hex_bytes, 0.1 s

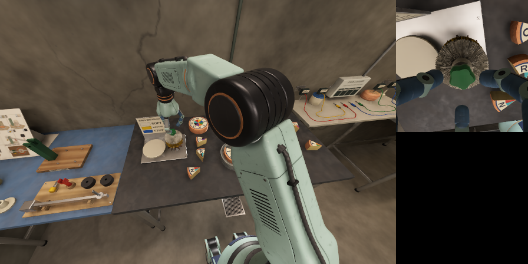R -127 443 448, -1 100 0, 83 1 -55, 47, tips 0 -32 146, 27 15 146, -27 16 146. Base. Camera 628, 0 73 68, 100 0 0

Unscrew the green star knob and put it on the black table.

8047FC8587F780880FAD28007D08088418298117C6825811800800800
